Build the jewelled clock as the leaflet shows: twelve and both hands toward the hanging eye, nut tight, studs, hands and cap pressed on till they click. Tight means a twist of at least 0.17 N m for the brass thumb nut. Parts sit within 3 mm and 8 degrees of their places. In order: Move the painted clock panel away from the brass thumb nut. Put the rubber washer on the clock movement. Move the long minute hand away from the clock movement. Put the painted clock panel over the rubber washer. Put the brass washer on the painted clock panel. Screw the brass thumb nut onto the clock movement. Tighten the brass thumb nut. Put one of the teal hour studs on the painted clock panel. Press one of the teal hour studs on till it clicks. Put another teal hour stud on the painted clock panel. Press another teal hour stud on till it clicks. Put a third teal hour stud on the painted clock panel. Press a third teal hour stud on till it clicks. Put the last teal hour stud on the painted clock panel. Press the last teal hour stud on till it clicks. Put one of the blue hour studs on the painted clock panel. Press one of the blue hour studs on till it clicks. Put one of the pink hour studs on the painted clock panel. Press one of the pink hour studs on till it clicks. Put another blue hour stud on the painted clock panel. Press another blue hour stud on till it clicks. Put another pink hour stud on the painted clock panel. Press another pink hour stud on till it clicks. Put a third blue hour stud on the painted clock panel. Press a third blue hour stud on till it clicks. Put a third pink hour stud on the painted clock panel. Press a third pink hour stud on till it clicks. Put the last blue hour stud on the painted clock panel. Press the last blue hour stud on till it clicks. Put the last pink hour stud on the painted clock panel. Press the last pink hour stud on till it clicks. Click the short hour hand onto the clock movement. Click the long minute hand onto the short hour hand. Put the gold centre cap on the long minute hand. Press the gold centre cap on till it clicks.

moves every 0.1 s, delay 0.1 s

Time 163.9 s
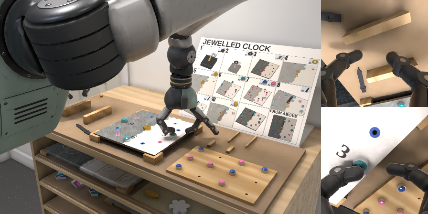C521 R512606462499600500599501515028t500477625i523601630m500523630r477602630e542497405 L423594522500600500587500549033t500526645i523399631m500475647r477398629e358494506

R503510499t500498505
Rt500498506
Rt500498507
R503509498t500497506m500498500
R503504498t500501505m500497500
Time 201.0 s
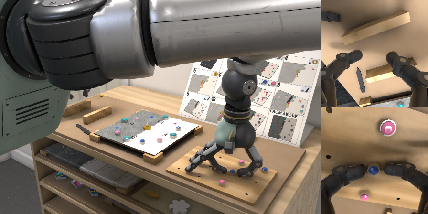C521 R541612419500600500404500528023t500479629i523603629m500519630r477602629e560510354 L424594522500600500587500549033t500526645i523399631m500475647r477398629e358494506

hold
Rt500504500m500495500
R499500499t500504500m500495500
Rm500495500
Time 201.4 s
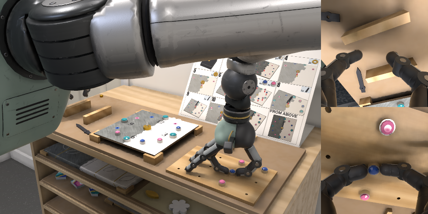C521 R541612419500600500404500529013t500482629i523603629m500513631r477602629e560510355 L424594522500600500587500549033t500526645i523399631m500475647r477398629e358494506

Rt500500499m500499499
R499501499500499500500t500501498i500497503m500496497r500498502
Rt500503498i500494505m500493496r500494505
R499499499500500500500t500504498i500494505r500494505
R500496499t500505498i500494505m500493497r500494505
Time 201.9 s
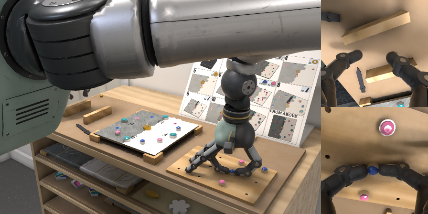C521 R541612419500600500404500528012t500482628i523600631m500512629r477600631e560510355 L424594522500600500587500549033t500526645i523399631m500475647r477398629e358494506

R500491499i500494505r500494505
R500484499i500494505r500494505
R498478500t500505498i500493505m500493497r500494505e499489499
R492471504i500494504r500494504e498485504
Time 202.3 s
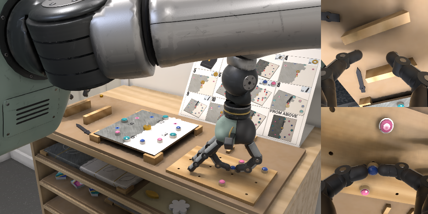C521 R541607419500600500404500528011t500483628i523594637m500512630r477594637e560507353 L424594522500600500587500549033t500526645i523399631m500475647r477398629e358494506

R484469511e497478514
R470480523i500496503r500497502e496478533
R457492534i500495503r500496502e494483551
R451499537i500497502e490490559
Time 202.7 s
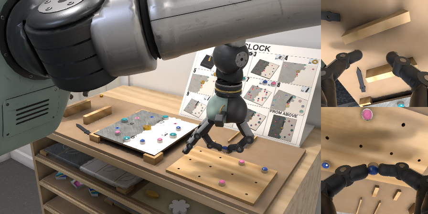C521 R532597426500600500404500528011t500483628i523588641m500512630r477588640e557499366 L424594522500600500587500549033t500526645i523399631m500475647r477398629e358494506

R449499538i500500499e487494559
R450499538i500500499r500496502e482498559
R450499538i500499500r500496502e478497557
R452500536i500495503r500496502e474500554
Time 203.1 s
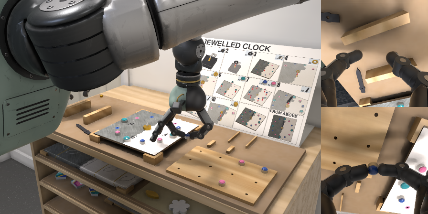C521 R513598441500600499404501528011t500483628i523585642m500512630r477584642e552497386 L424594522500600500587500549033t500526645i523399631m500475647r477398629e358494506

R451500536i500494503r500497501e471501551
R451499537e468503548
R451499538r500497501e464503546
R451499537i500498501e461504543
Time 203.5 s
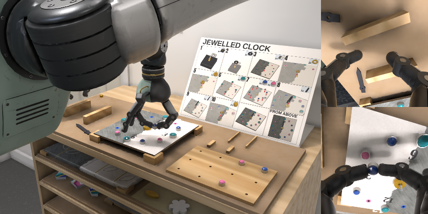C521 R488598460500600499404500528011t500483628i523579645m500512630r477579644e534497414 L424594522500600500587500549033t500526645i523399631m500475647r477398629e358494506

R452499536e459505539
R456501533e458505534
R462505528501500501500
R477513517
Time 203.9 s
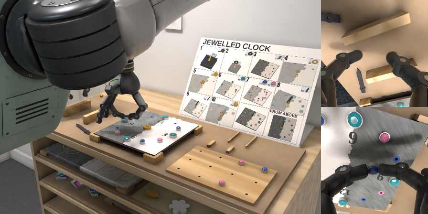C521 R468598475500600499404501528011t500483628i523578645m500512630r477578645e516500429 L424594522500600500587500549033t500526645i523399631m500475647r477398629e358494506

R492520505
R500514500
hold
hold
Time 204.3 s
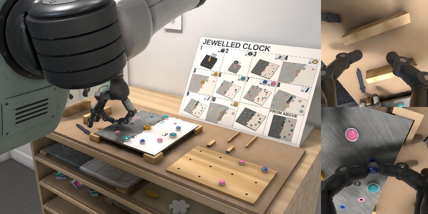C521 R464605478499600500404500528011t500483628i523578645m500512630r477578645e514504431 L424594522500600500587500549033t500526645i523399631m500475647r477398629e358494506

hold
hold
hold
R501499498
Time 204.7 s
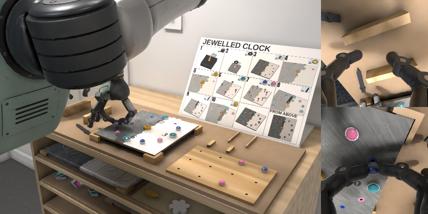C521 R464605478499600500404500528011t500483628i523578645m500512630r477578645e514504431 L424594522500600500587500549033t500526645i523399631m500475647r477398629e358494506

R502499497
R501499498
hold
hold
